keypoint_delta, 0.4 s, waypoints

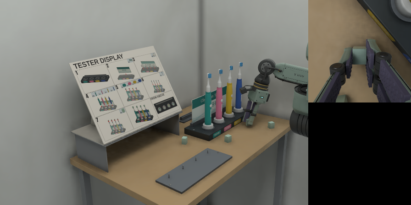R 402 559 1386, -26 96 -2, -9 0 100, 18. Base. Camera 1442, -1 31 95, 100 4 0

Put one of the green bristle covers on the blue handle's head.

R540352513484496573503492536 B500500500
